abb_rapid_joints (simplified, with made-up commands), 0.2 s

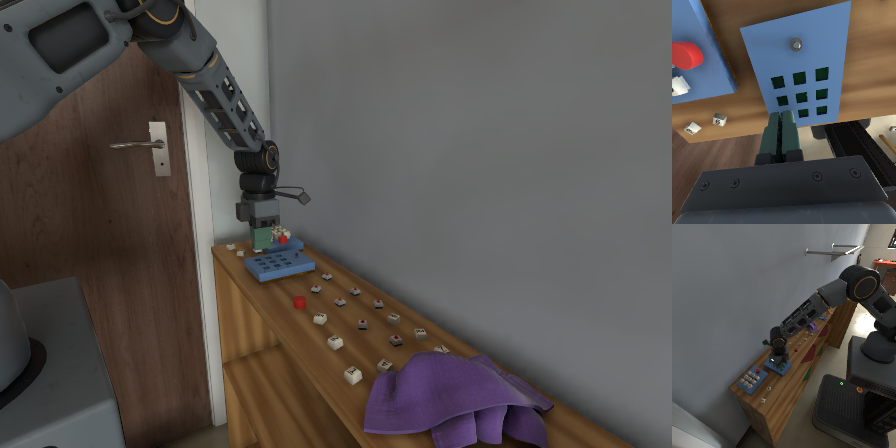R joints -30 46 88 -1 46 39, 509 256 66, 0 -1 -100, -15 -99 0, 3. Torso joints 465. Base. Camera 164 -386 318, 63 72 -28, 75 -66 2
MoveAbsJ [-29.8,45.8,88.2,-0.5,46.0,38.6], v10, fine, tool0;
g_MoveTo 2.6;
Set_torso [464.5];
Set_base [0.0,0.0,0.0];

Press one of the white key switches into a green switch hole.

MoveAbsJ [-29.8,46.9,88.5,-0.6,44.6,38.2], v80, fine, tool0;
g_MoveTo 0.0;
